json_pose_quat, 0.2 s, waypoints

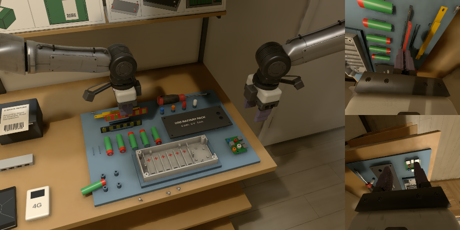R -3 -236 123, 0 0 -100, -100 -1 0, 51. L 136 124 92, 0 -1 -100, 100 1 0, 3. Base. Camera -503 213 688, 67 -25 -69, -31 -95 4
{"right": {"position": [-0.003, -0.236, 0.123], "rotation": [0.001, -0.709, 0.705, -0.001], "gripper": 0.051}, "left": {"position": [0.136, 0.124, 0.092], "rotation": [0.003, 0.703, 0.711, -0.005], "gripper": 0.003}, "base": [0.000, 0.000, 0.000]}

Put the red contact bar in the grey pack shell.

{"right": {"position": [-0.003, -0.237, 0.123]}, "left": {"position": [0.093, 0.097, 0.092], "rotation": [0.003, 0.707, 0.708, -0.001], "gripper": 0.000}, "base": [-0.001, -0.001, 0.000]}
